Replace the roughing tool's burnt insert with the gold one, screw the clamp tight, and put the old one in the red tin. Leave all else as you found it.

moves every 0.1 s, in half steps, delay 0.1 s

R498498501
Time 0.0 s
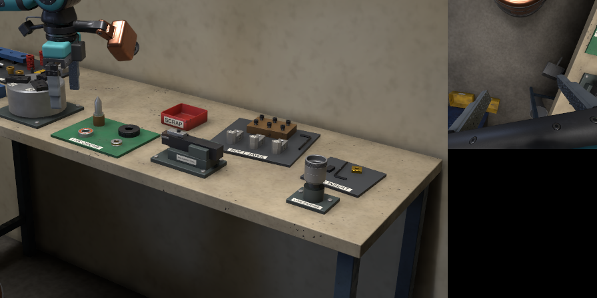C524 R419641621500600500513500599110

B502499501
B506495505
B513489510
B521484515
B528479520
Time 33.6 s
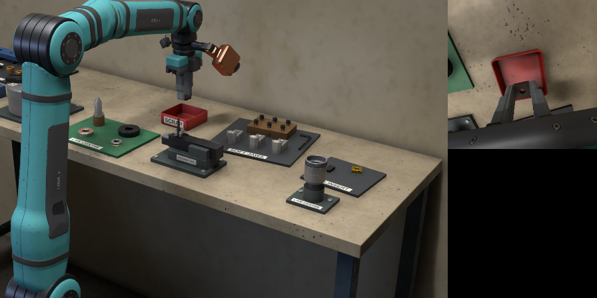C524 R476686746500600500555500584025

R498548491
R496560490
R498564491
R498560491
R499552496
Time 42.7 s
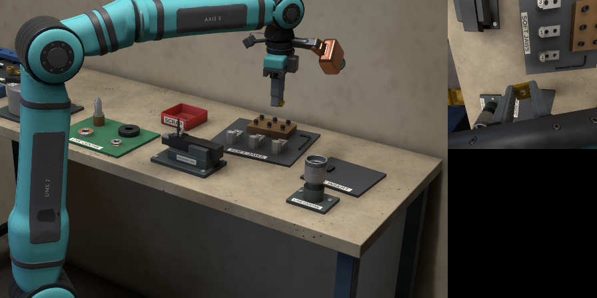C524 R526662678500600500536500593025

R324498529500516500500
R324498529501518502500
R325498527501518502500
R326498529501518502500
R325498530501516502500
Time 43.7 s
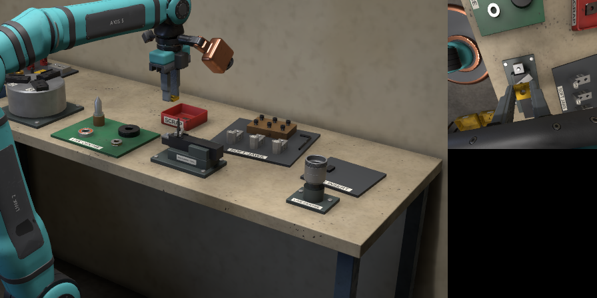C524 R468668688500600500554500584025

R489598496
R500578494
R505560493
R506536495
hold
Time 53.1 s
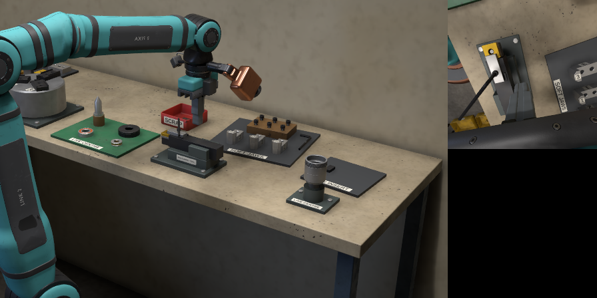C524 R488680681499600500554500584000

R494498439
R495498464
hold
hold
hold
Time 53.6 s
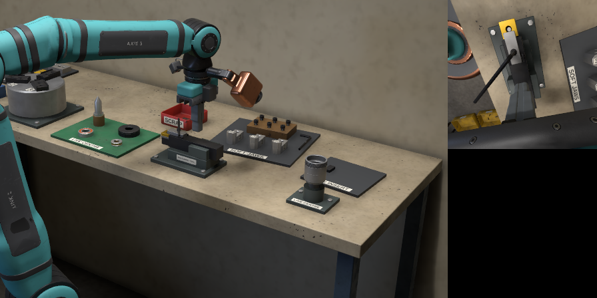C524 R488680674500600500554500584000

hold
R484498488
R469498477
R436498466
R407498467
R386498493
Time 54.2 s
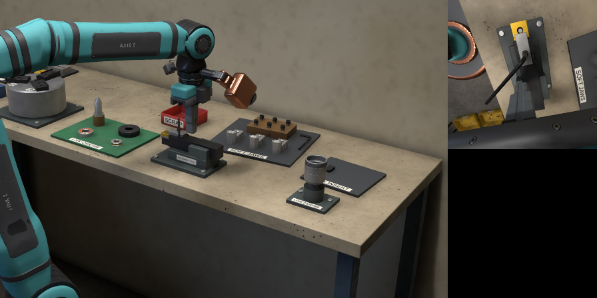C524 R481680670500600500554500584000

R379498528
R401498575
R433500609
R487500625
R537500624
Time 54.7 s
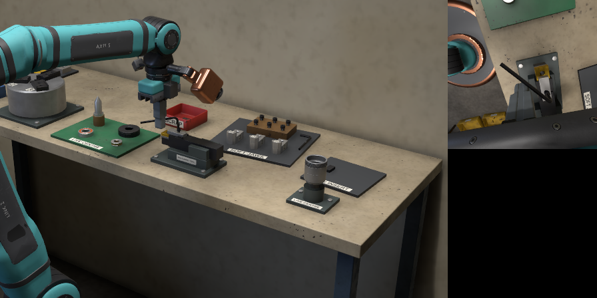C524 R464680684500600499554500584000

R585500595
R615500553
R624498493
R613498441
R575498398
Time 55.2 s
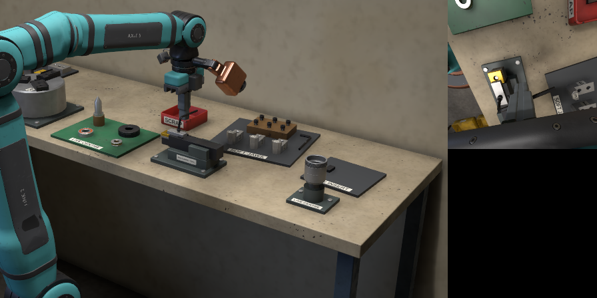C524 R485680689499600500554501584000

R530498373
R473498375
R427496391
R390498434
R371498482
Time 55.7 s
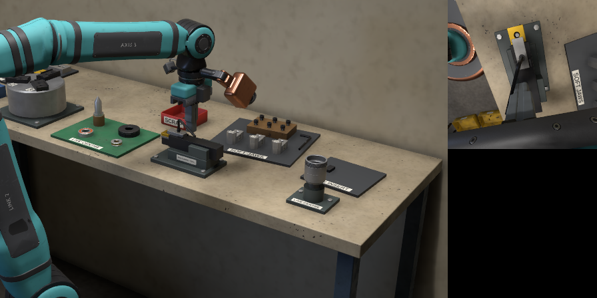C524 R480680670500600500555500584000

R380500538
R405500585
R454500617
R501500629
R556500613
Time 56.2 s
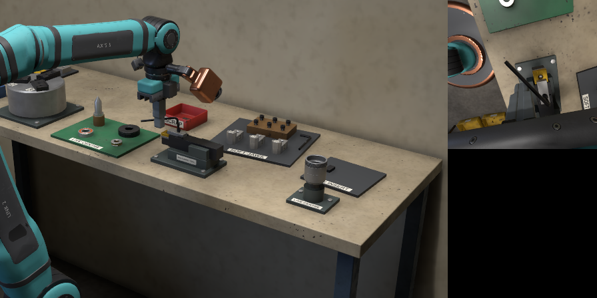C524 R465680686500600499554500584000

R596500583
R621498530
R623498477
R600498423
R565498388
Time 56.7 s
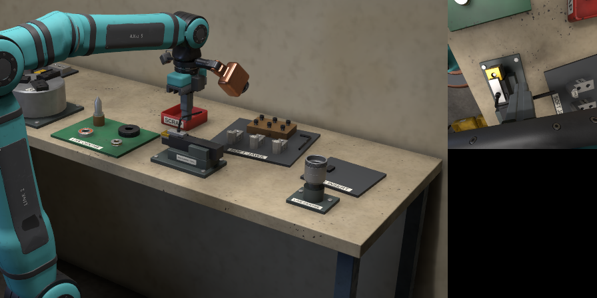C524 R486681688499600500554501584000

R509498370
R458498375
R409498407
R379498449
R373498507
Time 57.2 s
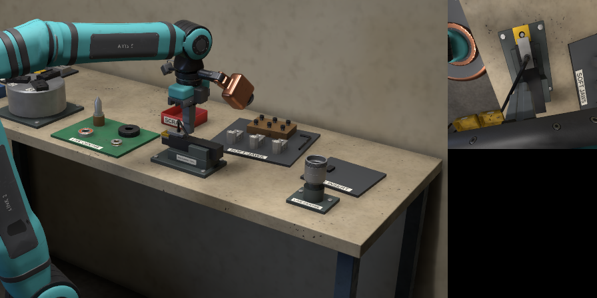C524 R475681670500600500555500584000

R386498554
R424500598
R467500624
R524500625
R570500608
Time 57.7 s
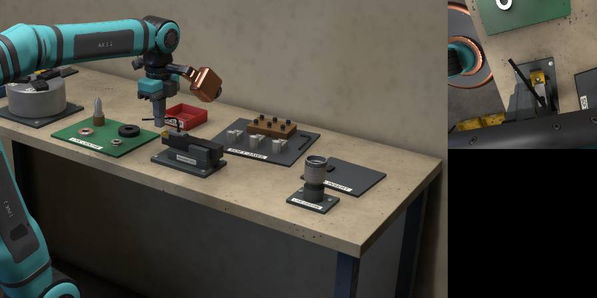C524 R466681688500600499554500584000

R608498563
R625498513
R615498456
R591498410
R544498380
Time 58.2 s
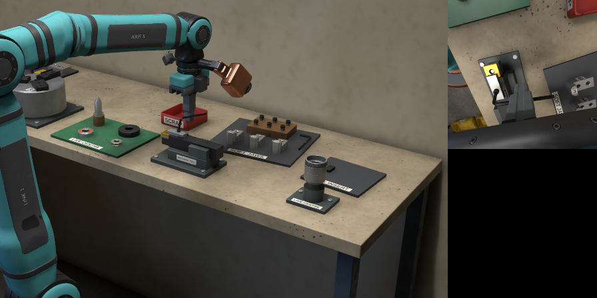C524 R487681686499600500554501584000

R494498368
R438498387
R397498418
R374498471
R372500524
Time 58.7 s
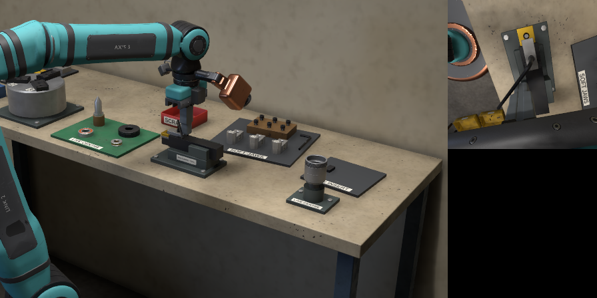C524 R474681670500600500555500584000

R400500574
R434500610
R490498625
R538500623
R581500594
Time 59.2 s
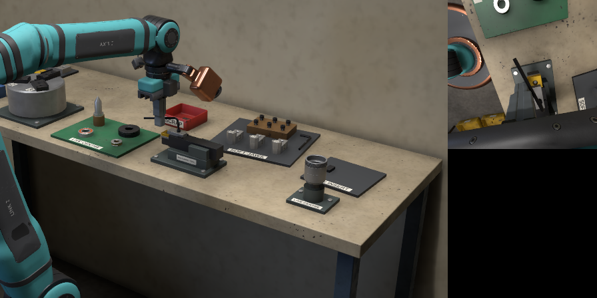C524 R466681687500600499554500584000

R604500558
R596498520
R577498497
R548498488
hold
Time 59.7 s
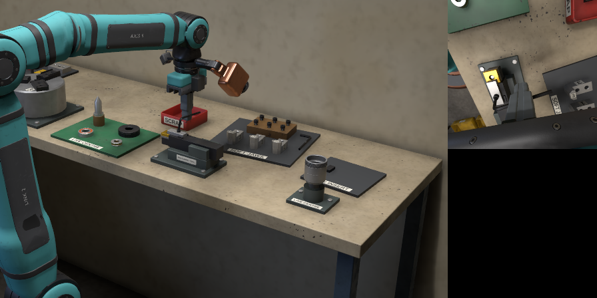C524 R482681694499600500554501584000

hold
hold
hold
hold
R516498494
R532498488
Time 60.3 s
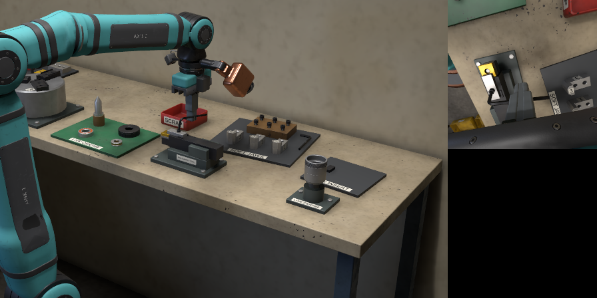C524 R484681693500600500554500584000

R553498478
R563500469
R563498456
R553498446
R533498437
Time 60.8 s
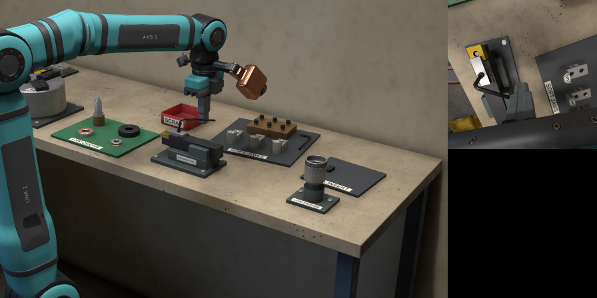C524 R494681688499600500554500584000

R513498433
R496498432
R486498435
R479498439
R474498446
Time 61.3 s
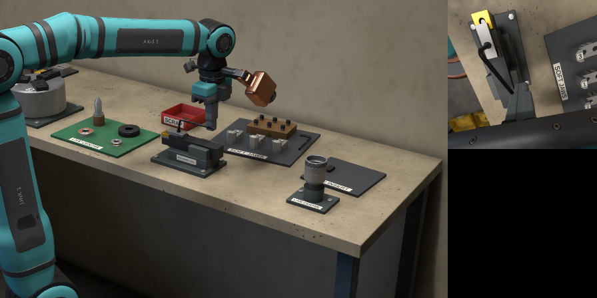C524 R496681676499600500554500584000

R469498450499504498500
R465498454499510498500
R466498461499522498500
R468498467500532500500
R469498471500542500500
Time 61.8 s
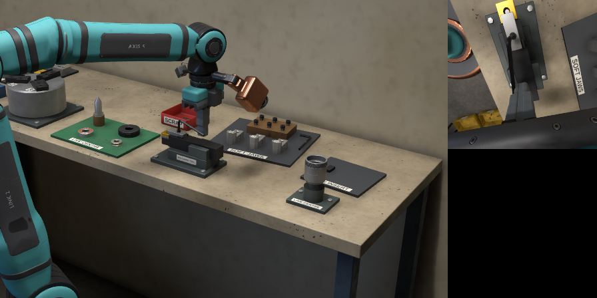C524 R490681668500600500560499580000

R468498472498548501500
R466498474498552501500
R463498476498554501500
R462498477498554501500
R459498480498554501500
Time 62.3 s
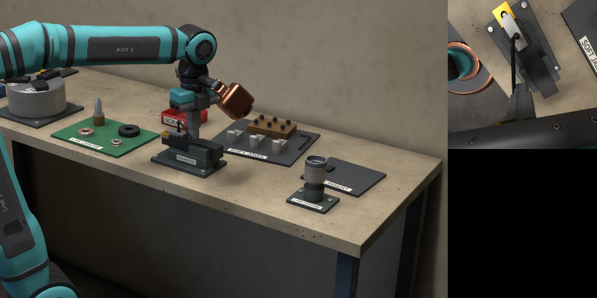C524 R485681664500600501583499556000

R459498483498554501500
R456498486498554501500
R454498490498554501500
R454498493497552503500
R454498495497552503500
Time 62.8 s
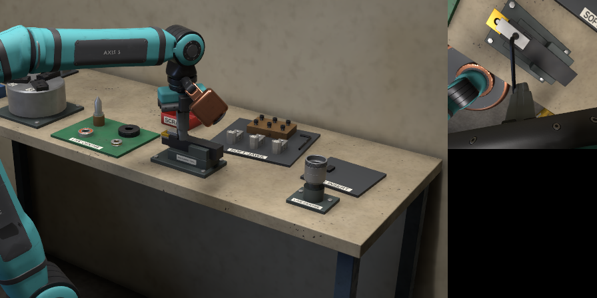C524 R478681662501600501597499523000

R453498498497552503500
R457500500500546503500
R463500500500538503500
R472500501500524503500
R480500499500510503500
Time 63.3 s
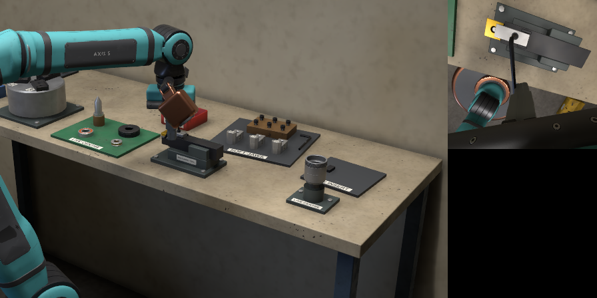C524 R472681662501600501600499491000

R495500497498488504500
R508500493498470504500
R518500493498456504500
R525500492498452501500
R523500496500462500500
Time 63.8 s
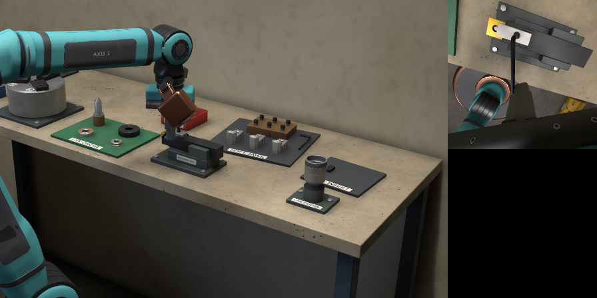C524 R473681661500600500600500506000

hold
hold
hold
hold
hold
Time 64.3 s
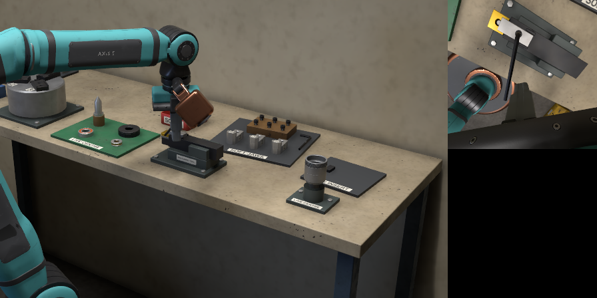C524 R476681661500600500599500515000

R499492498493490498500
R499484496485478498500
R501474492473460497500
R504466489464446495500
R505462488458436494500
R502464490452430494526
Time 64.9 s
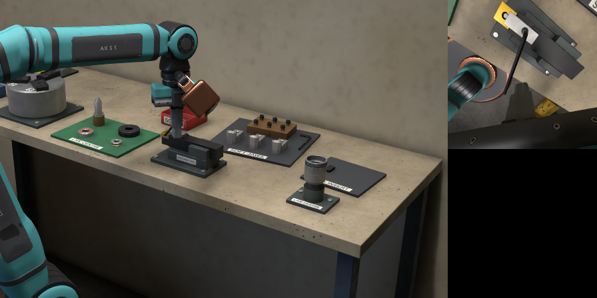C524 R476677660505599484592502540000

R495466494449428496500
R487472501446426496500
R481478506446428496500
R477484510446428496500
R472488514445430498500
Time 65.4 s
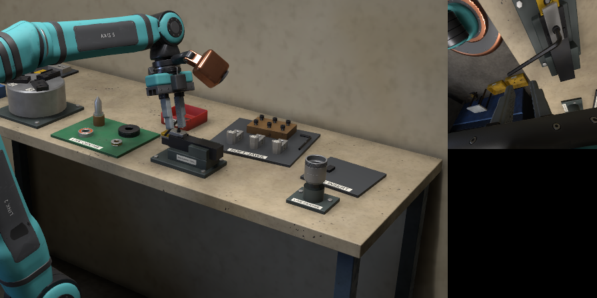C524 R474672660523587457563520575026

R471490515442430497500
R469490516442432497500
R472492516441432496500
R473490518441434496500
R473492518438434496500
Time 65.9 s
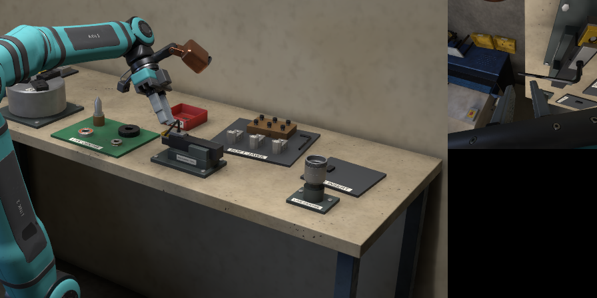C524 R470671663546569444529548583026

R476494518437438494500
R480500517435440493500
R486506515433442490500
R491510514433442487500
R496516511432444485500
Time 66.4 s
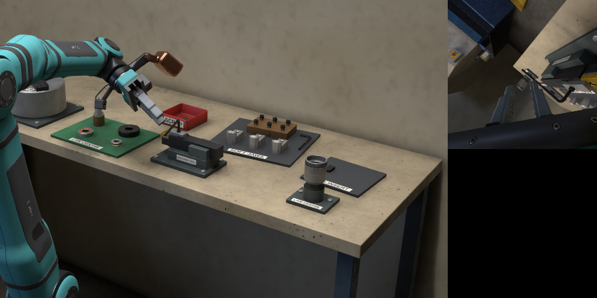C524 R466670666573541445502580561026

R502522509432446482500
R507526508433450481500
R508526506438454480500
R513522502452464484500
R519516497465476488500
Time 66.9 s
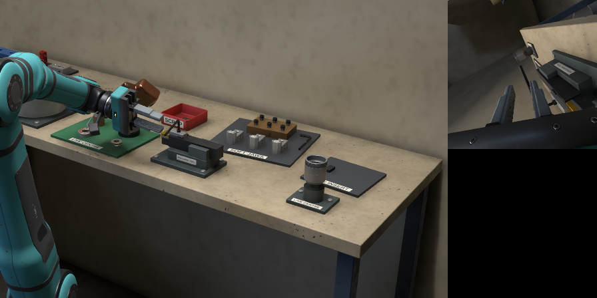C524 R467675668592509463498598519026

R527510492
R531504489492494497500
R525500492
hold
hold
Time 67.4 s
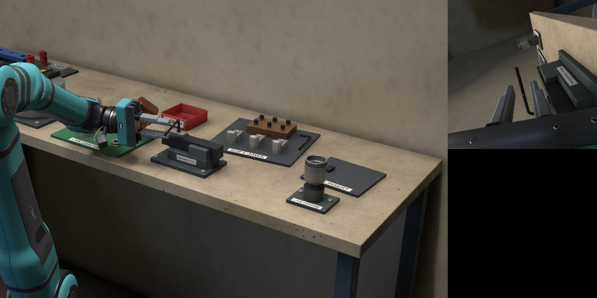C524 R472677667595501470501600508026

hold
hold
R499498498500500500474
hold
hold
hold
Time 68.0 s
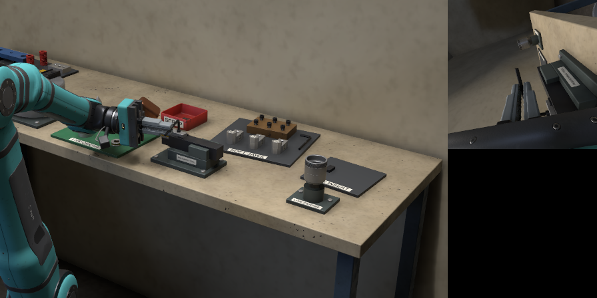C524 R472677667595501470501600508005

hold
R498492501496500501500
R497484503489500502500
R495472504486500502500
R495462504489500502500
R496444501493500501500
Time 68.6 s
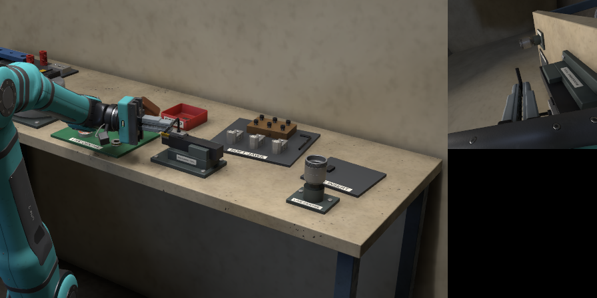C524 R472673668595501470500600501005

R500426500498502501500
R507412496515510502500
R522408494535522507500
R550422494549530511500
R583440494557536511500
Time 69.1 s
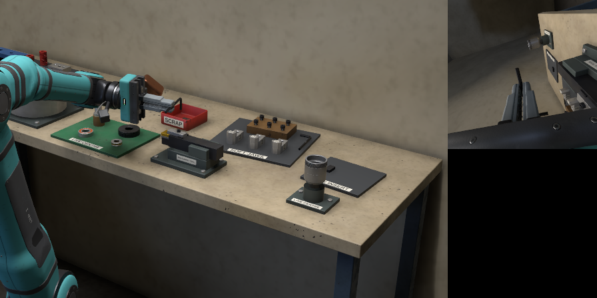C524 R475659667592508463497599514005

R607468495565542510500
R622492494570548508500
R628508495573554505500
R632518496575558504500
R632520496575562501500
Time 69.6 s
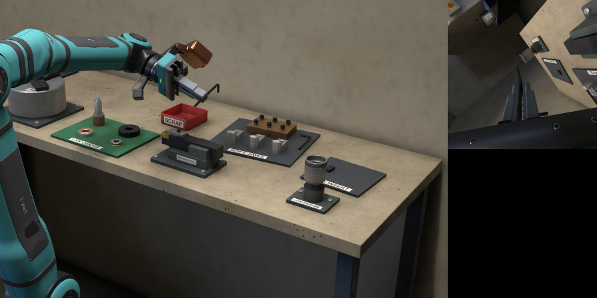C524 R498656666576536445503582557005

R631520498572564498500
R629520499570566495500
R628518500566568493500
R628518500564572492500
R626518502562572492500
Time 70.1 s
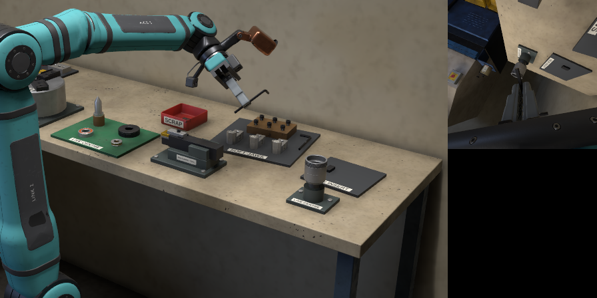C524 R525661667547565440540544580005

R626516502560574490500
R625516503557576490500
R622514503556578488500
R620514504555578490500
R619516505552580489500
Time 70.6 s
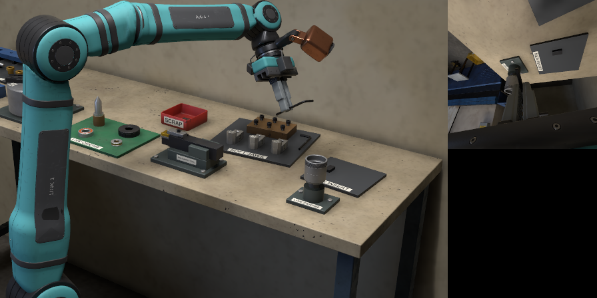C524 R549664668523584452580512559005

R614518507550580491500
R616528508546580492500
R613538508543578492500
R597546508542578493500
R576552508543580494500
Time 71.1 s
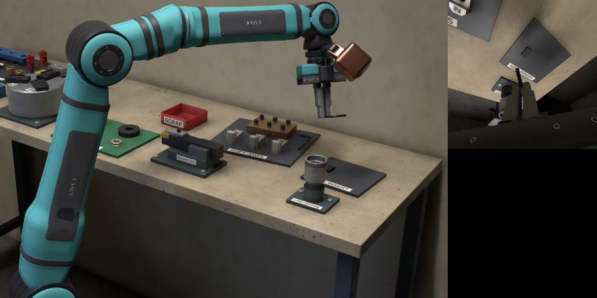C524 R571671670507596472599496511005

R556568510543584494500
R545588509543584497500
R538604510538578498500
R531612508534568500500
R521604506523546499500
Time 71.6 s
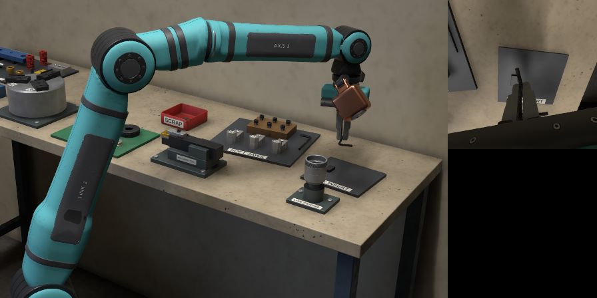C524 R579687672500600495593498462005

R510592502513526499500
R501572502
R498556501
R497534500
hold
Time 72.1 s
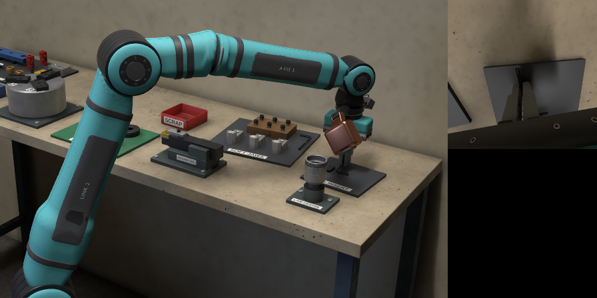C524 R581702672500600500588500452005

hold
hold
R500500500500500500510
R500500500500500500509
hold
hold
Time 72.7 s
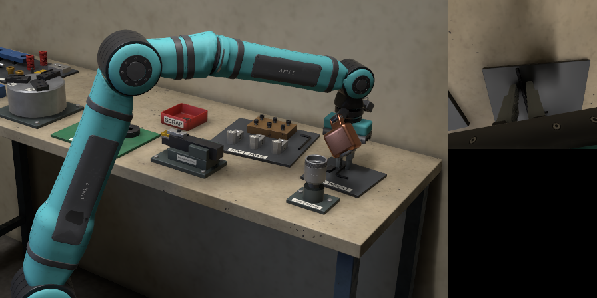C524 R581702672500600500588500452013

R497498500
R497486500
R496468498500500500540
R492438491500500500540
R486410481500500500536
R476386463
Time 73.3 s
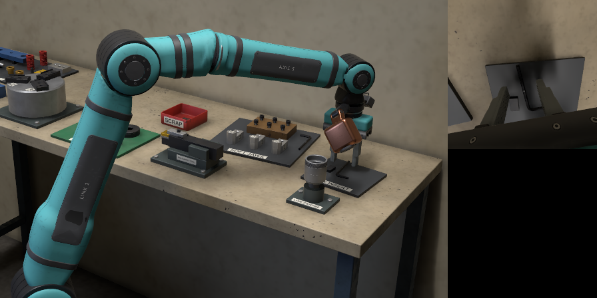C524 R580694671500600500588500452060

R467370449
R463372445
R464382449
R470406460
R478430469
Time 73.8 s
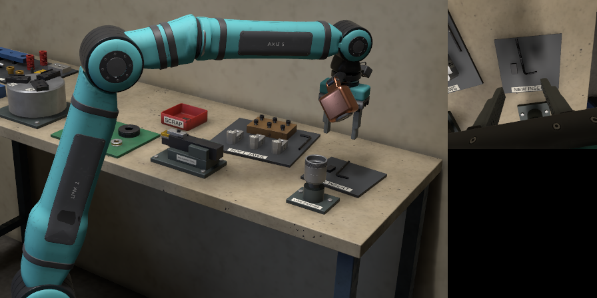C524 R573672661500600500588500452060

R486458481
hold
hold
hold
hold
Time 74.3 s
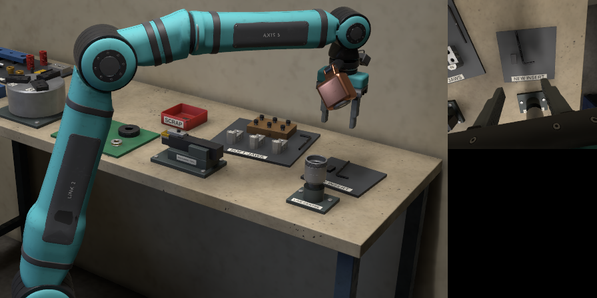C524 R572668660500600500588500452060

hold
hold
hold
hold
hold
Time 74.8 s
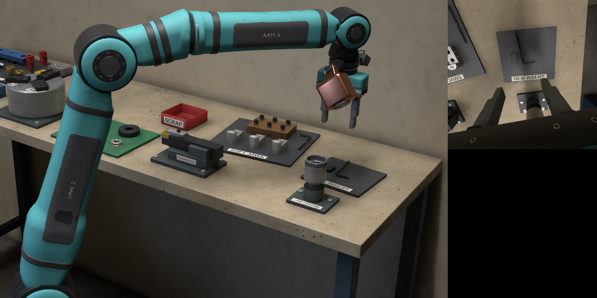C524 R572668660500600500588500452060

hold
hold
hold
hold
hold
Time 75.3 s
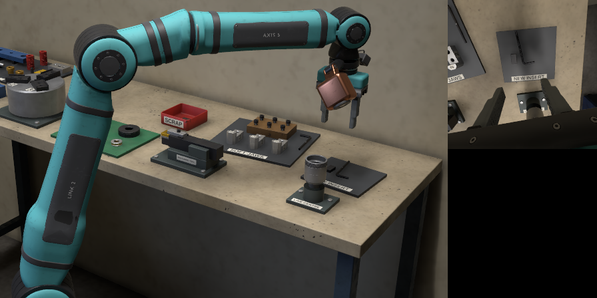C524 R572668660500600500588500452060

done
